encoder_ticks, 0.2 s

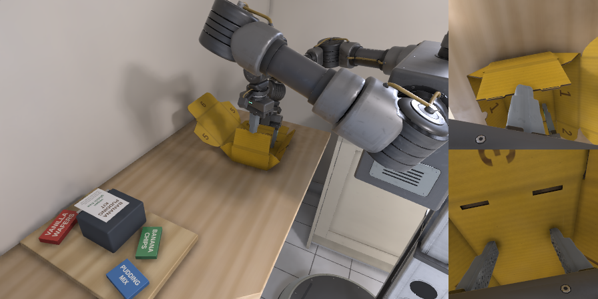R joints 85 20 -100 89 -62 8 53, 523 -67 922, -10 33 -94, -96 -29 0, 70. L joints 111 12 -109 107 -67 14 86, 489 72 1057, 4 -5 -100, 99 -16 4, 0. Torso joints 794. Base. Camera 49 785 1517, 52 -66 -55, -77 -63 3
3017,2271,908,3057,1341,2138,2650,70,3314,2184,806,3261,1280,2203,3021,0,794,0,0,2048

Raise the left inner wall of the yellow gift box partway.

3012,2270,906,3052,1346,2136,2646,70,3348,2159,805,3222,1254,2276,3231,40,793,0,0,2048
